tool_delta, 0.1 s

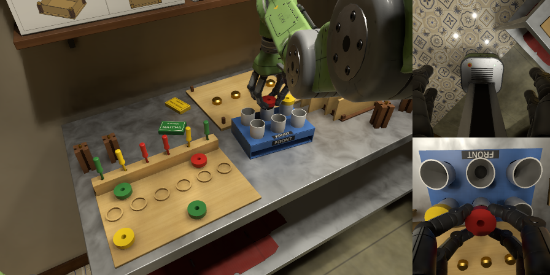R 149 444 694, 0 100 0, -94 0 -33, 18, tips 19 -18 145, 18 17 145, -18 16 145, -18 -17 145. L -199 335 69, 0 100 0, 39 0 92, 126, tips 18 74 147, 18 -74 147, -18 -74 147, -18 74 147. Base. Camera 554, -4 63 77, 100 6 0

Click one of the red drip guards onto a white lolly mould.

R500501504500500500485t498519491i502472486m502475487r502526487 L500500500500500500500 B500500500
